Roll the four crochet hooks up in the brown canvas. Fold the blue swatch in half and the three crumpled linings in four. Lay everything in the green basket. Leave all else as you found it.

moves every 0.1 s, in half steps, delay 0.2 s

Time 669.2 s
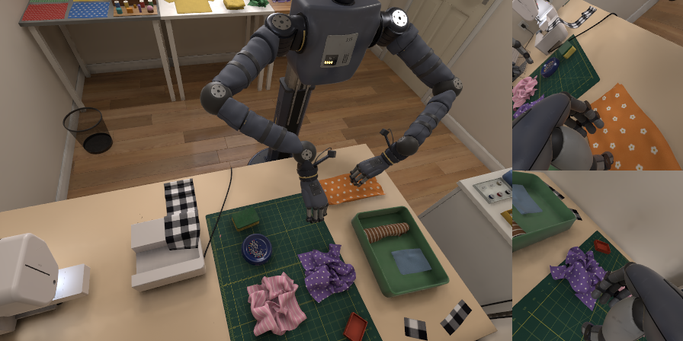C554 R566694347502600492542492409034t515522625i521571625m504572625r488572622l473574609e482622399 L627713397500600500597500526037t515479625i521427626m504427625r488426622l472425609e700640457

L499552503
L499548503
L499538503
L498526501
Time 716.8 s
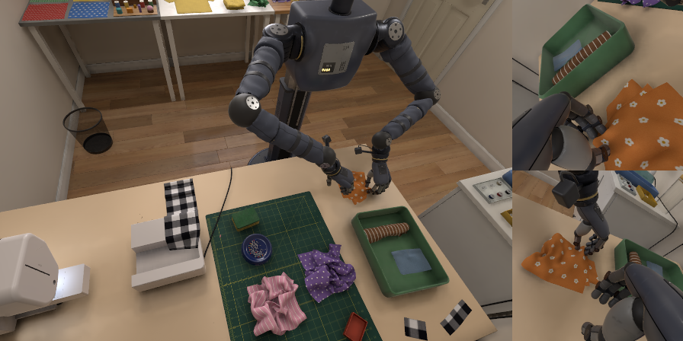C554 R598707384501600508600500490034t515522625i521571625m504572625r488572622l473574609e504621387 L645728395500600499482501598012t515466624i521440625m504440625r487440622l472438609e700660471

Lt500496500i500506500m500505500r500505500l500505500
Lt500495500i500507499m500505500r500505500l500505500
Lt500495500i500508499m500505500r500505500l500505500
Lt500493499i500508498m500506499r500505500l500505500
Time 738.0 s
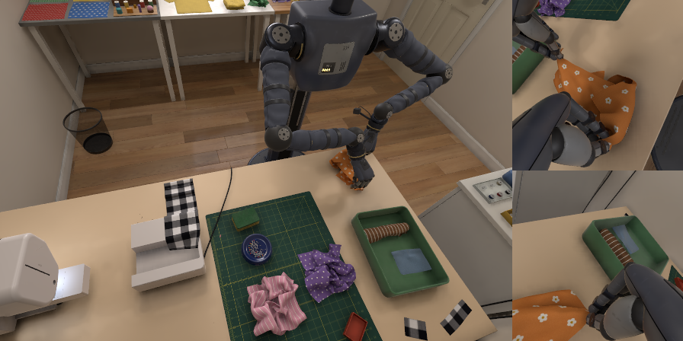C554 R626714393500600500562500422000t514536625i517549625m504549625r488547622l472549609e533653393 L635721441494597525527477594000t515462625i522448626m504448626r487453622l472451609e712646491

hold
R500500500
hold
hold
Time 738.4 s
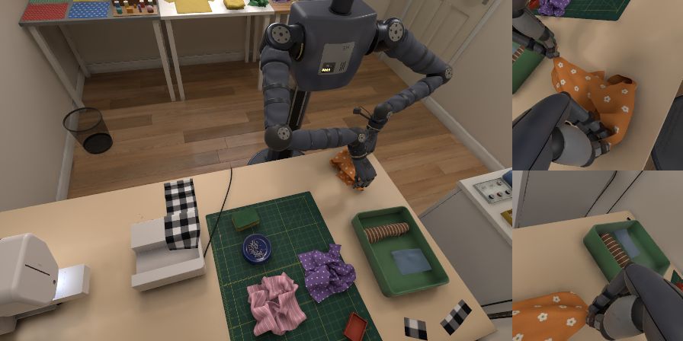C554 R627713393500600500563500423000t514536625i517549625m504549625r488547622l472549609e532652393 L635721441494597525527477594000t515462625i522448626m504448626r487453622l472451609e712646491

hold
R504496500500496500500
R509490500498492501500
R515484499498488501500
R521482498500482500500
R529476496502476499500
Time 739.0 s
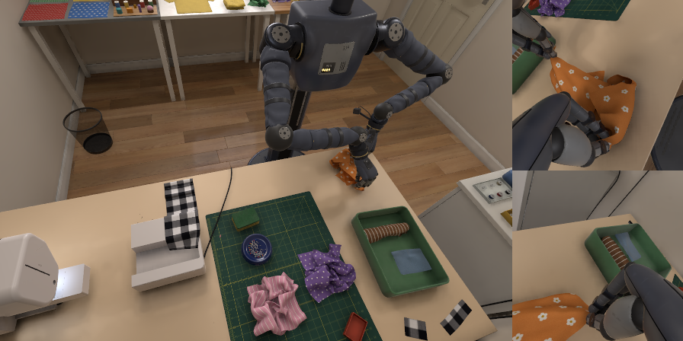C554 R628712393500600500566500425000t514536625i517549625m504549625r488547622l472549609e533652393 L635721441494597525527477594000t515462625i522448626m504448626r487453622l472451609e712646491

R535474498500474500500
R538476498500472500500e523468488
R536482499500470500500
R535486498500470500500
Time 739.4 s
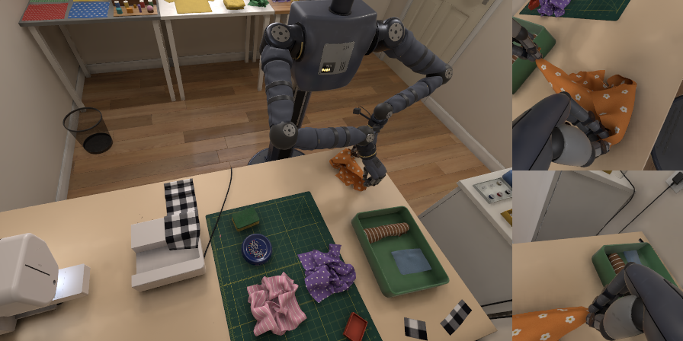C554 R636707392500600500580500440000t514536625i517549625m504549625r488547622l472549609e537646390 L635721441494597525527477594000t515462625i522448626m504448626r487453622l472451609e712646491

R535490498500472500500
R538496498500472500500
R536500499500470500500
R536504499502470499500
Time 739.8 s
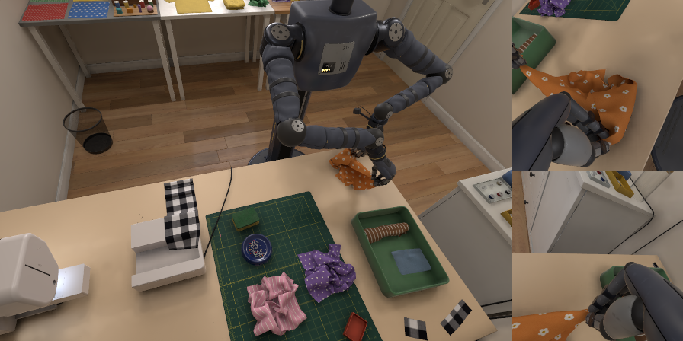C554 R644705392499600500591501459000t514536625i517549625m504549625r488547622l472549609e543641389 L635721441494597525527477594000t515462625i522448626m504448626r487453622l472451609e712646491

R536506499501470497500
R536510499499470498500
R534512500500472500500
R532512501500476500500e534492509
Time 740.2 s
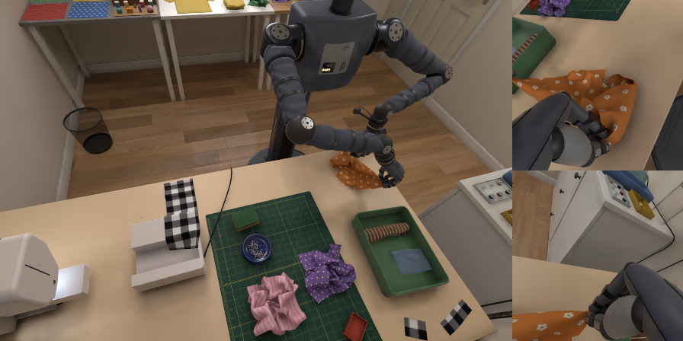C554 R651706392500600500598500481000t515536625i517549625m504549625r488547622l472549609e550639390 L635721441494597525527478594000t515462625i522448626m504448626r487453622l472451609e712646491

R527512500499478498500
R520510499499484498500
R512508501500490500500
R506504499
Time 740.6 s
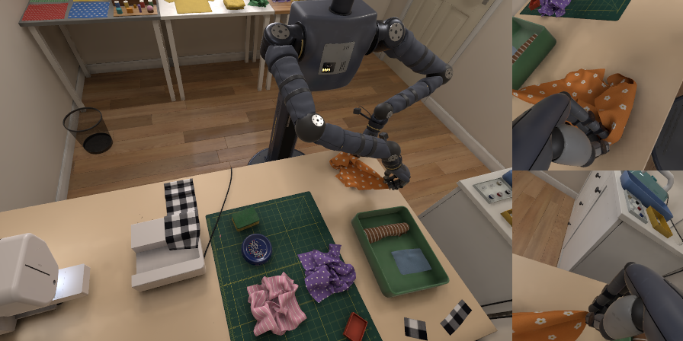C554 R657709392500600500600500497000t515536625i517549625m504549625r488547622l472549609e556639392 L635721441494597525527478594000t515462625i522448626m504448626r487453622l472451609e712646491

hold
R499498498499500498500
R500498500
hold
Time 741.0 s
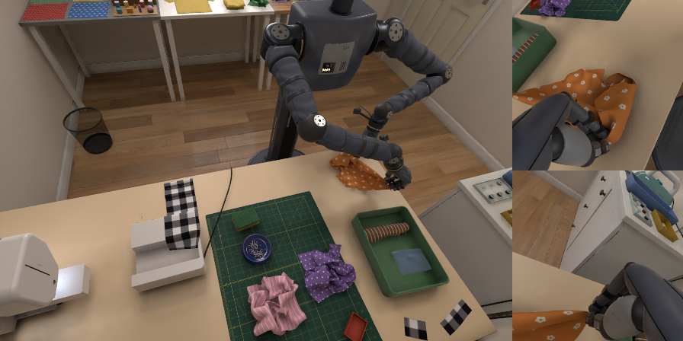C554 R658710392500600500600500499000t515536625i517549625m504549625r488547622l472549609e557640393 L635721441494597525527478594000t515462625i522448626m504448626r487453622l472451609e712646491

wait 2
R496496497500500500500
R495492496501498502500 Lt502484494i498507497m500501498r500494500l499495501
R493488495 Lt500501498i499492500m500490499r500489500l498487501
R491484496502496499500 Lt500512499i499484500m500487499r499480500l499477501
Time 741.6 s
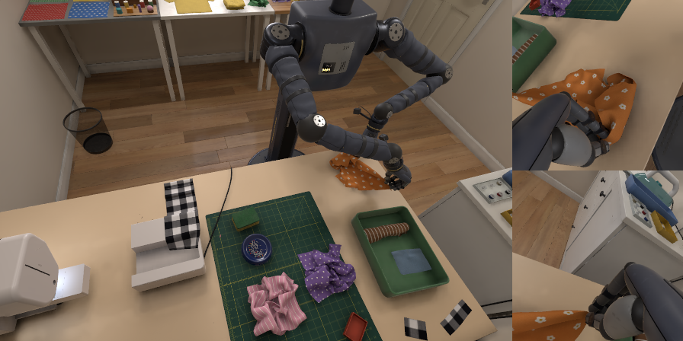C554 R658709392500600500600500500000t515536625i517549625m504549625r488547622l472549609e557640393 L635721441494597525527478594000t515462625i522448626m504448626r487453622l472451609e712646491

R487482493502494499500 Lt500516500i500484499m500484500r500485500l500483500
R486480494503492501500 L498498501i500488499m500488501l502491499
R487478496503492501500 L500490500t500506500i500496499m500494500r501494500l502497499
R486476494503494501500 L501480502t500501500m500499500l501498499
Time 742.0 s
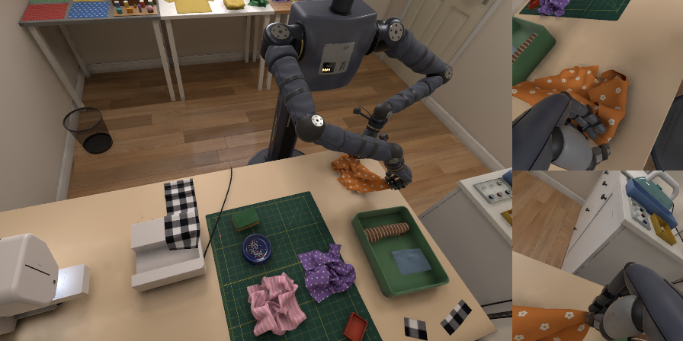C554 R656706391500600501600500503000t515536625i517549625m504548625r488547622l472549609e554638391 L635721441494597525527477594025t515473624i521432626m504434625r487434622l471430610e712646491

R487478493503494501500 L500466504i500501500
R487478493504494500500 L497456506499502498500
R486478494504492500500 L496460505497508499500
R486476494503492501500 L496468500496516497500
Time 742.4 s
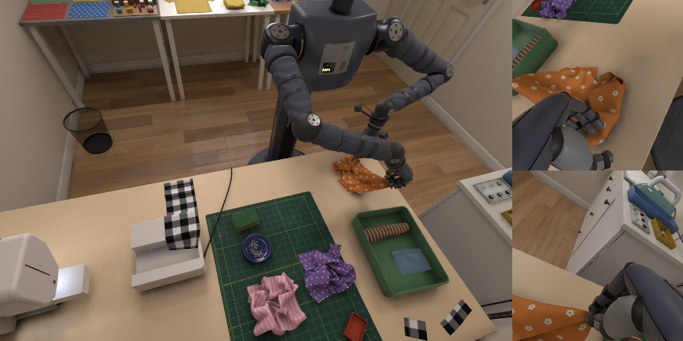C554 R653701390500600503600500508000t515536625i517549625m504548625r488547622l472549609e552637390 L635715442494597525527478594031t515476624i521430625m504430625r488430622l472428609e713643492

R488478495503494501500 L495478496496522497500
R488480495504494503500 L491486491495524498500
R487478493503492501500 L489490488492526497500
R487476493503492501500 L487492484494526497500
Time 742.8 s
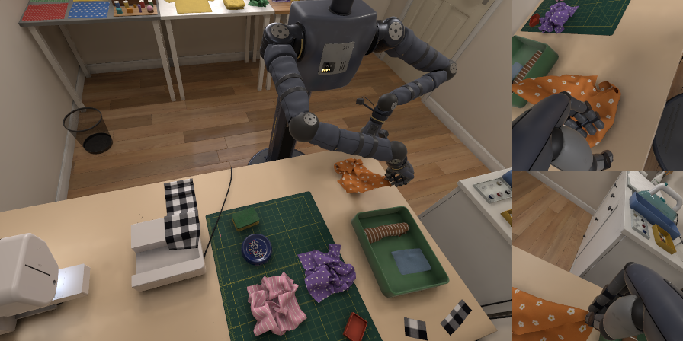C554 R650696388499600506599500514000t515536625i517549625m504548625r488547622l472549609e549635389 L634709442498597522538480590030t515476624i521431625m504431625r488430622l472428609e714641491

R486478494503494501500e490486494 L484494479494526497500
R487478493504494500500e495486494 L482494473494526497500
R487478493504492500500 L480496470494528497500
R487478493503492501500 L478496466494526497500
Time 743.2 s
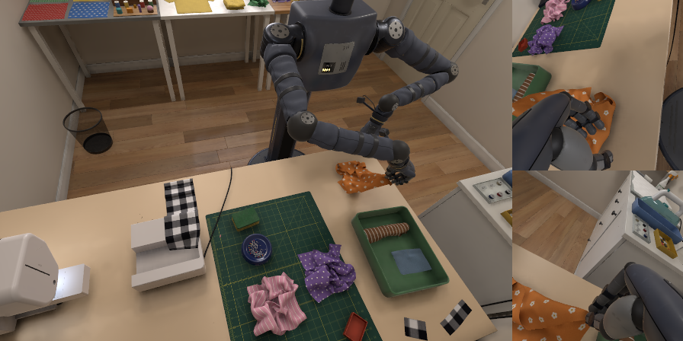C554 R648692387498600507598500518000t515536625i517549625m504548625r488547622l472549609e548634388 L632708438504598518553483583030t515476624i521431625m504431625r488430622l472428609e714642487

R488480495503494501500 L481498467495522498500
R491484496503496501500 L484498470495520498500
R494488497 L488500477495514498500
R495492498500498500500 L491500482497510499500e495498478
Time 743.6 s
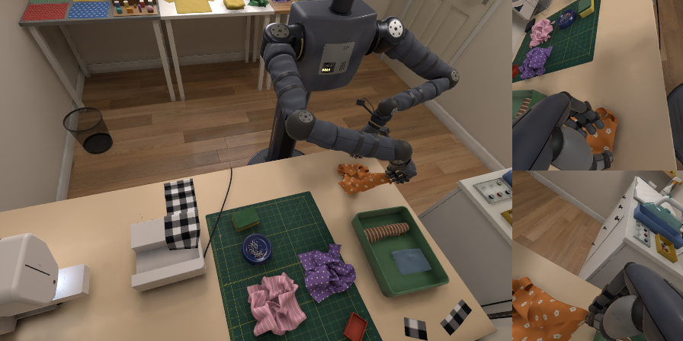C554 R645687386498599510597500524000t515536625i517549625m504548625r488547622l472549609e546632387 L627707431509599512569485571030t515476624i521431625m504431625r488430622l472428609e711644477

R497496499500498500500 Le499494485
hold
hold
L500498500
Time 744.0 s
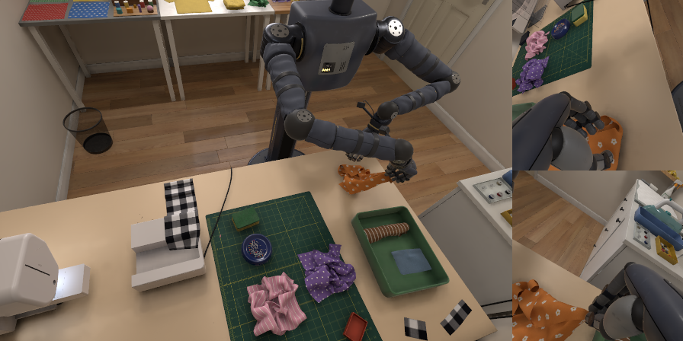C554 R644686385497599510597500525000t515536625i517549625m504548625r488547622l472549609e545631387 L626707427511599509573486567030t515476624i521431625m504431625r488430622l472428609e710643473

hold
hold
hold
hold
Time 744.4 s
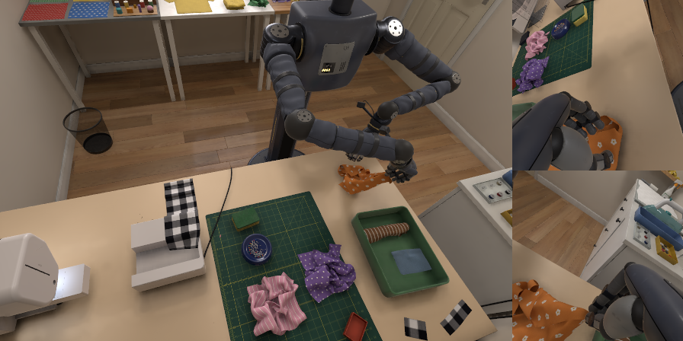C554 R644686385497599510597500525000t515536625i517549625m504548625r488547622l472549609e545631387 L626707427511599509573486567030t515476624i521431625m504431625r488430622l472428609e710643473

hold
hold
hold
hold
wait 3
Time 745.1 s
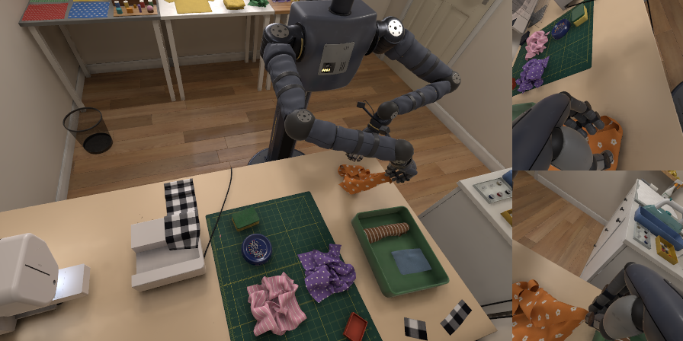C554 R644686385497599510597500525000t515536625i517549625m504548625r488547622l472549609e545631387 L626707427511599509573486567030t515476624i521431625m504431625r488430622l472428609e710643473

hold
hold
hold
hold
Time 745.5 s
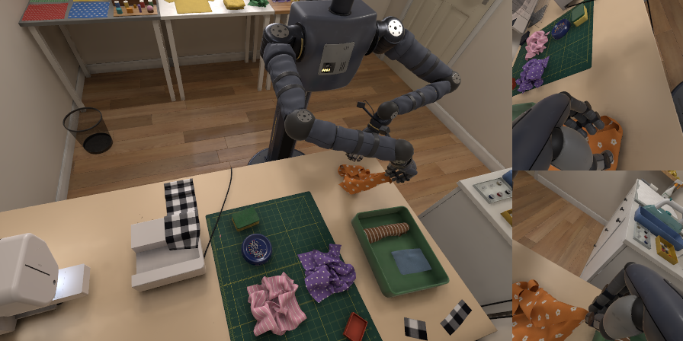C554 R644686385497599510597500525000t515536625i517549625m504548625r488547622l472549609e545631387 L626707427511599509573486567030t515476624i521431625m504431625r488430622l472428609e710643473

hold
R497496499t503528488i502485493m500494497 L504500500498498501500
R496492500t503530487i502483493m500493497 L509498500
R491486500t502531486 L513496500496496502500
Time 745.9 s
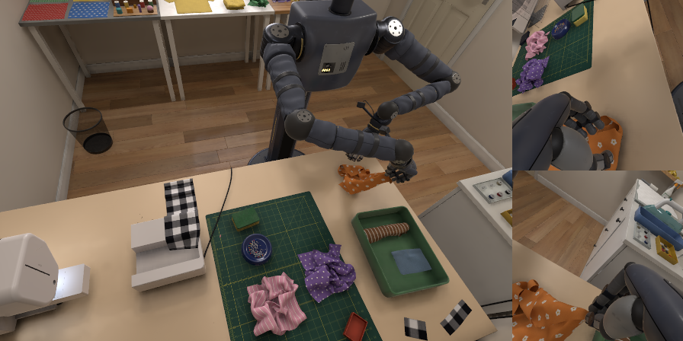C554 R644686385497599510597500525000t516536625i517549625m504548625r488547622l472549609e545631387 L626707427510599509573486567030t515476624i521431625m504431625r488430622l472428609e710643474

R487480498498502501500m501493496 L520496499496494502500
R487476496497504499500t501532486i497482492m502493496 L526496498496492505500
R485472497 L529494499494490505500
R482470496500502500500 L530494498494490505500
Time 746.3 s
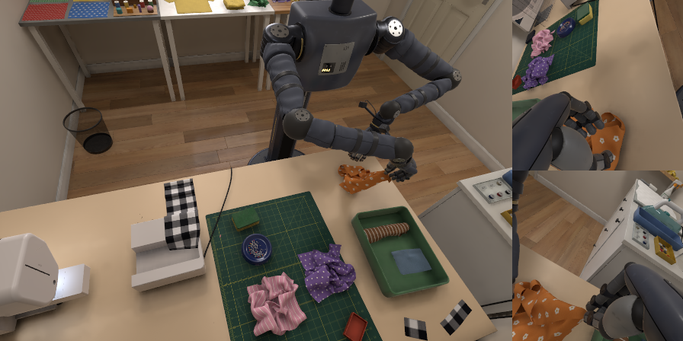C554 R642682385497600509597500524000t518536625i522550625m503547625r488547622l472549609e542629386 L629706427509599507571489570030t515476624i521431625m504431625r488430622l472428609e712641479

R482470496498502501500 L530492498496490505500
R484472495498504501500m500493496 L532494497495490503500
R485470497 L532494497493490504500
R483470498499502498500e481474494 L532494497494490505500
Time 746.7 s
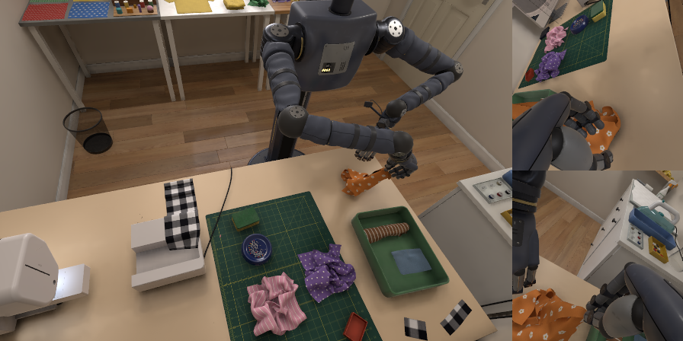C554 R638676384498600508598501522000t518537625i522550626m505547625r488547622l472549609e538626384 L636705426504600504565494576030t515476624i521431625m504431625r488430622l472428609e715637487

R482472496497502499500e479476495 L530494498494490505500
R482470496498504501500 L530494498494490505500
R482470496 L530494498494490505500
R484470495498502501500 L532494497495490503500
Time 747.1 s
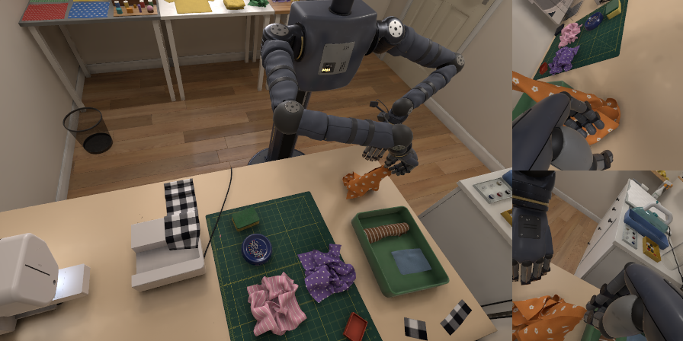C554 R635670383498600507598500520000t518537625i522550626m504547625r488547622l472549609e534621383 L642704425501600499560501580030t515476624i521431625m504431625r488430622l472428609e717633494

R484472495497502499500 L532494497495490503500
R485476497 L529494499496492505500
R487478498500502500500 L522494500496494505500
R492484497 L515496499496494502500
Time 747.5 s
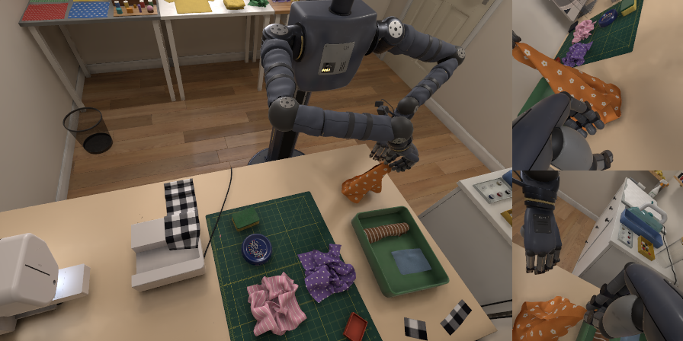C554 R631664382499600506598500518000t518537625i522550626m504547625r488547622l472549609e530618383 L649702424498600495553506584030t515476624i521431625m504431625r488430622l472428609e718629501

R495490498500502500500 L511498499496496502500
R496496500
L502500499500500500500
hold
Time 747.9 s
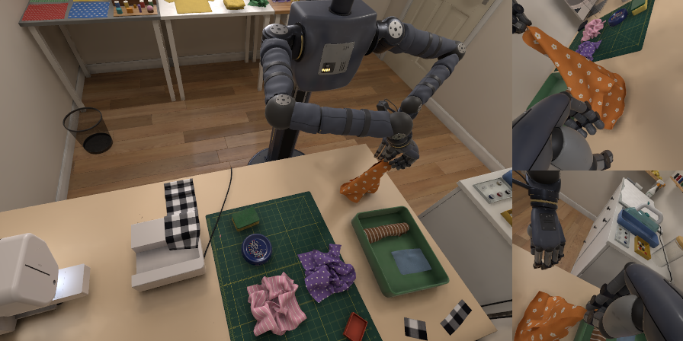C554 R630661382499600506599500517000t518537625i522550626m504547625r488547622l472549609e528617383 L652702424496600492551509586030t515476624i521431625m504431625r488430622l472428609e718627503

hold
hold
hold
hold
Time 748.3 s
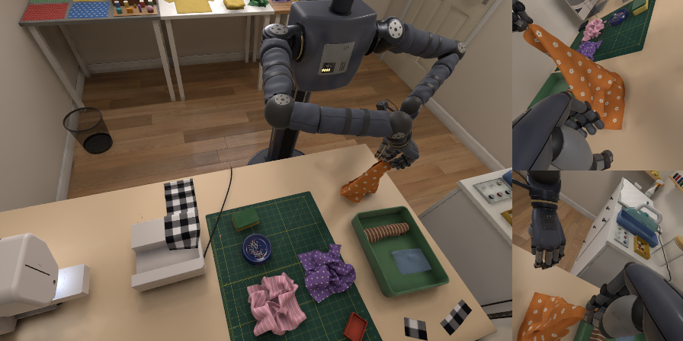C554 R630661382499600506599500517000t518537625i522550626m504547625r488547622l472549609e528617383 L652702424496600492551509586030t515476624i521431625m504431625r488430622l472428609e718627503

hold
hold
hold
hold
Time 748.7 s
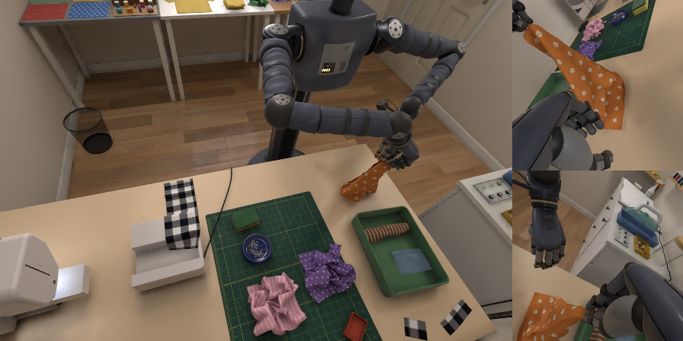C554 R630661382499600506599500517000t518537625i522550626m504547625r488547622l472549609e528617383 L652702424496600492551509586030t515476624i521431625m504431625r488430622l472428609e718627503

hold
R500498500
R498494501
R495490503497502499500
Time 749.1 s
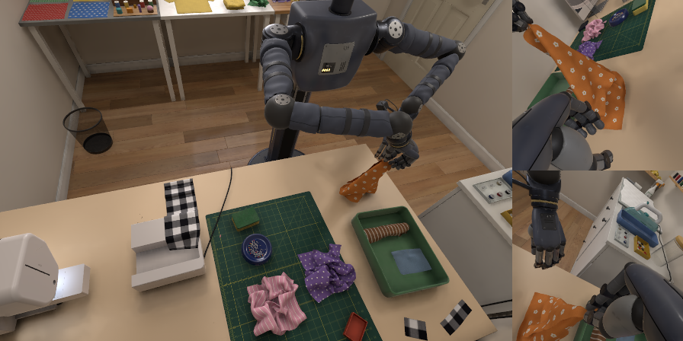C554 R630661382499600506599500517000t518537625i522550626m504547625r488547622l472549609e528617383 L652702424496600492551509586030t515476624i521431625m504431625r488430622l472428609e718627503

R491484505
R487478505498502501500
R485472506498504501500
R483468507
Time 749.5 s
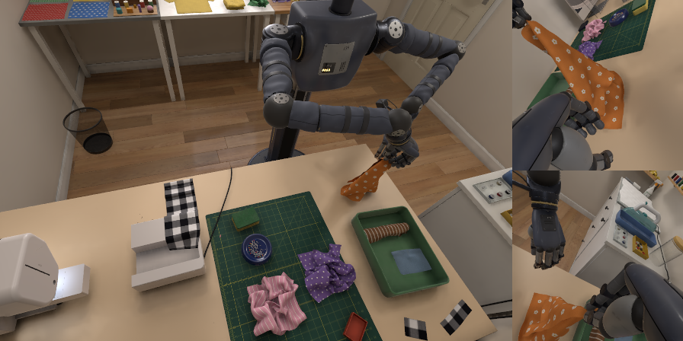C554 R628658382499600504599500516000t518537625i522550626m504547625r488547622l472549609e526615383 L652702424496600492551509586030t515476624i521431625m504431625r488430622l472428609e718627503

R481468507499504498500e476476501
R481466507497504499500
R482466509497504499500
R481468507
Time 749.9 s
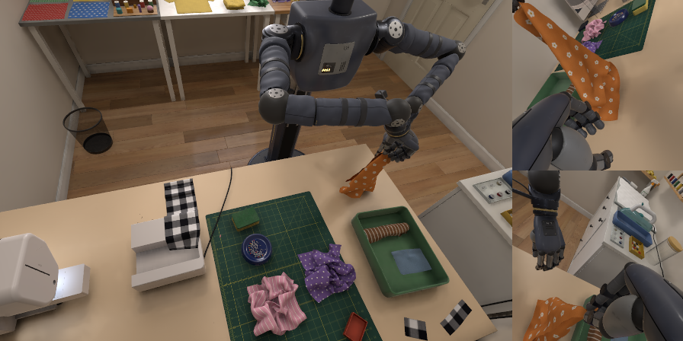C554 R625652384499600503599500513000t518537625i522550626m504547625r488547622l472549609e522610383 L652702424496600492551509586030t515476624i521431625m504431625r488430622l472428609e718627503

R481468507498504501500
R483468507498504501500
R485470506497504499500
R488476506
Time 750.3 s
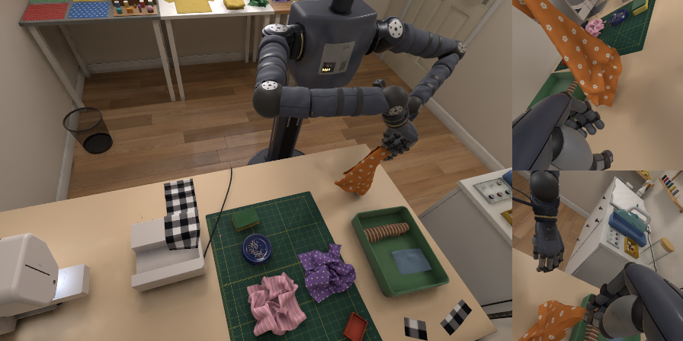C554 R621645385499600501600500510000t518537625i522550626m504547625r488547622l472549609e518606384 L652702424496600492551509586030t515476624i521431625m504431625r488430622l472428609e718627503

R489482506
R493488504500502500500
hold
R500498500
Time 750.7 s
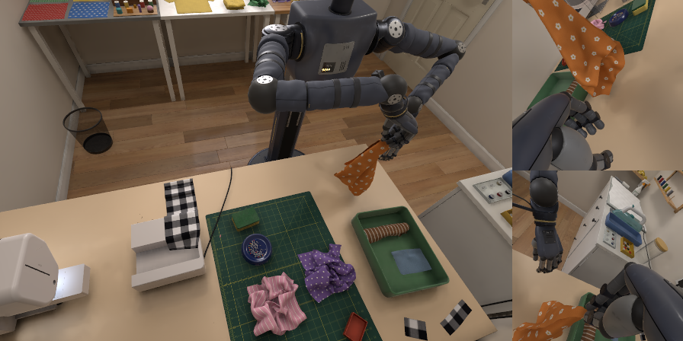C554 R618640387500600500600500508000t518537625i522550626m504547625r488547622l472549609e516604384 L652702424496600492551509586030t515476624i521431625m504431625r488430622l472428609e718627503

hold
hold
hold
hold
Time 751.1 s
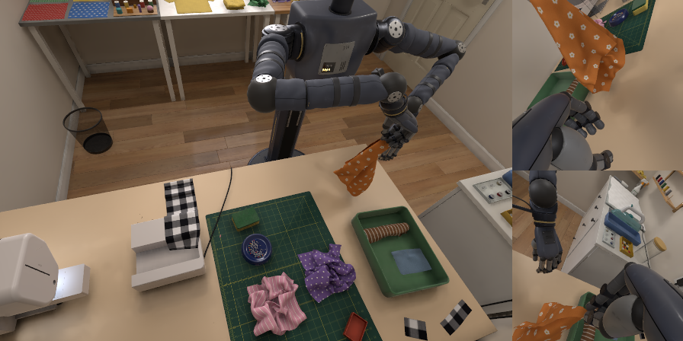C554 R618640387500600500600500508000t518537625i522550626m504547625r488547622l472549609e516604384 L652702424496600492551509586030t515476624i521431625m504431625r488430622l472428609e718627503

hold
hold
hold
hold
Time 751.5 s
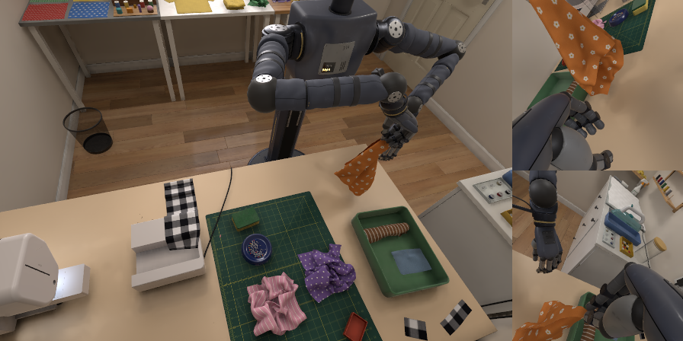C554 R618640387500600500600500508000t518537625i522550626m504547625r488547622l472549609e516604384 L652702424496600492551509586030t515476624i521431625m504431625r488430622l472428609e718627503

hold
hold
hold
hold
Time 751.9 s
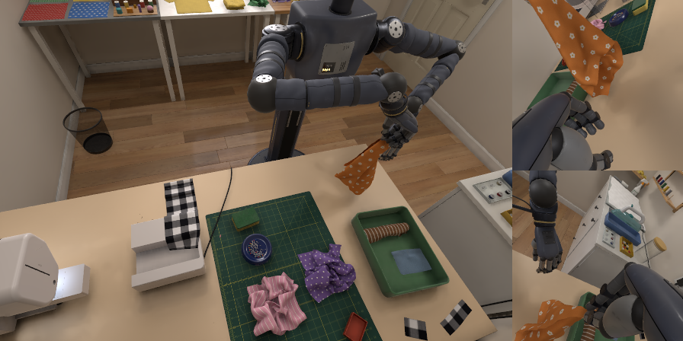C554 R618640387500600500600500508000t518537625i522550626m504547625r488547622l472549609e516604384 L652702424496600492551509586030t515476624i521431625m504431625r488430622l472428609e718627503

hold
hold
hold
hold
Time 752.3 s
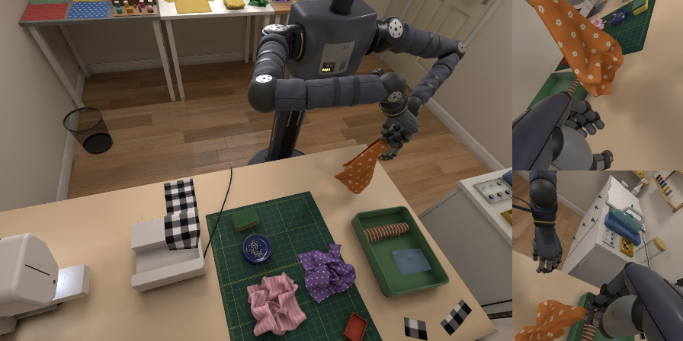C554 R618640387500600500600500508000t518537625i522550626m504547625r488547622l472549609e516604384 L652702424496600492551509586030t515476624i521431625m504431625r488430622l472428609e718627503

hold
R499500498500502500500 L497498499499502498500
R499500498500506500500 L495498498498504496500
R499500498501512502500 L492496497495506496500
R498500496501518502500 L489494497493508495500
